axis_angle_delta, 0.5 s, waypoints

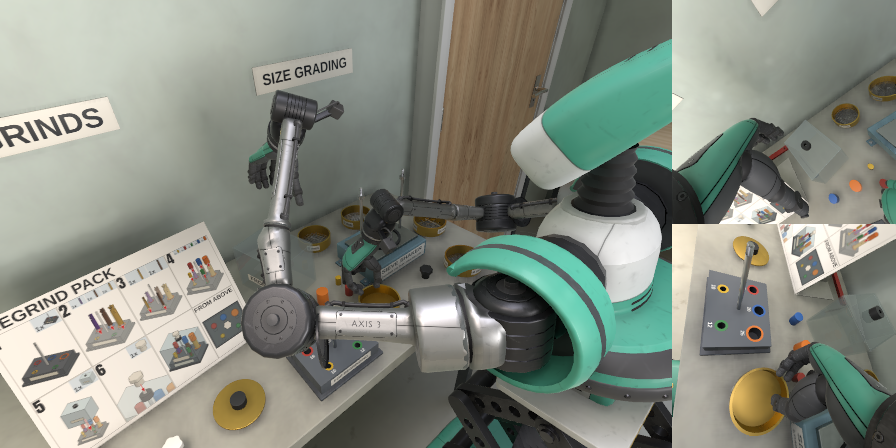R 415 129 81, -18 -23 -96, 58 76 -29, 26, tips 15 27 124, 24 68 125, 6 68 125, -10 40 66, -21 39 59. L 548 247 341, 0 0 -100, -100 0 0, 96, tips 15 12 123, 21 -106 124, 4 -106 125, -13 -107 122, -28 -104 102. Base. Camera -63 571 712, 66 -50 -56, -63 -78 -5

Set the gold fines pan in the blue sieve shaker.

right position: 1.1 0.8 -0.5; rotation: -0.04 -0.05 -1.00 6.6; gripper: 2.6; thumb: 0.0 -0.1 0.1; index: 0.0 0.0 0.0; middle: 0.0 0.0 0.0; ring: 0.0 0.0 0.0; little: 0.1 0.0 0.0
left position: 0.0 0.0 0.0
base: 0.0 0.0 0.0
